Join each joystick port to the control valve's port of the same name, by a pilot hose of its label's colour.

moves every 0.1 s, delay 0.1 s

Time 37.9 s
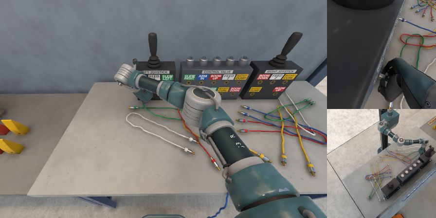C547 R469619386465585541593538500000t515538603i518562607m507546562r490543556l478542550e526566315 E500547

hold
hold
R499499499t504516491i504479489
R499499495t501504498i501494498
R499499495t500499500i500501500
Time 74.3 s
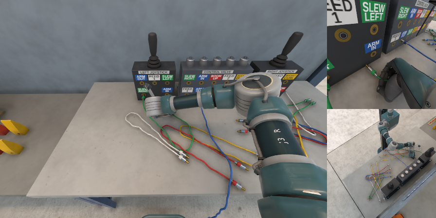C547 R499629371475588540586502551000t517536605i519552608m507545563r489543556l478542551e561555314 E500547

R499498498500502500500t501505498i501496496m500500501r500499501l500500501
R500498498500504500500t500498500i499505499m500499505r500499502l501497503
R500499498500507499500t500493501i498512499m500498510r501497506l501498505
R500499498500509499500t500490503i498513500m500499509r500498506l501498507
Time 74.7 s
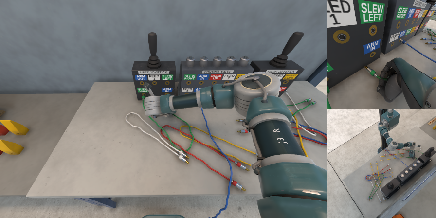C547 R499629371476588541588502547000t517536605i519555607m507544565r490542557l478540552e560555314 E500547

R500500498500509500500i498510500m500500506r500499504
R501500499500508500500t500496500r500500503
R500500499500507500500t500499499i500501500m500500502r500500504l500500502
Rr500500504
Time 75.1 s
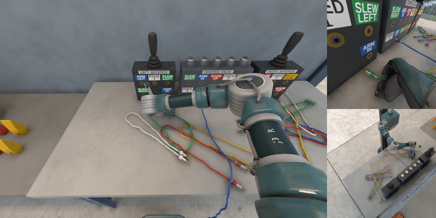C547 R500629371481588543593502537013t517527608i517566607m507544573r490540563l479539558e557556315 E500547

R499500499r500500505
hold
hold
hold
